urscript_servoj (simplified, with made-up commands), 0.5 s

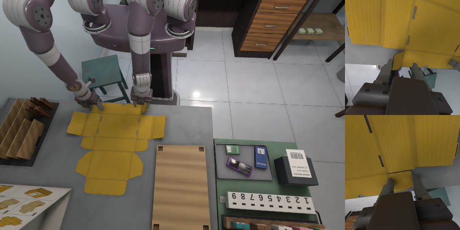R joints 12 32 65 82 42 2 -57, 332 -241 14, 0 2 -100, 4 -100 -2, 51. L joints -26 13 78 76 51 12 -21, 320 21 66, 1 -18 -98, 4 -98 18, 53. Torso joints 781. Base. Camera 730 231 799, -45 -6 -89, -10 99 -1
right: servoj([0.2072, 0.5528, 1.1312, 1.4346, 0.7412, 0.0328, -0.9921])
right: rq_move(115)
left: servoj([-0.4591, 0.2309, 1.3572, 1.3308, 0.8882, 0.2050, -0.3654])
left: rq_move(112)
set_torso([0.781])
set_base([0.000, 0.000, 0.0000])

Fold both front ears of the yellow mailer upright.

right: servoj([0.1974, 0.5445, 1.1576, 1.4136, 0.7509, 0.0351, -0.9894])
right: rq_move(119)
left: servoj([-0.5469, 0.2442, 1.5139, 1.0663, 1.2096, 0.3090, -0.5772])
left: rq_move(119)
set_torso([0.780])
set_base([0.000, 0.000, -0.0003])
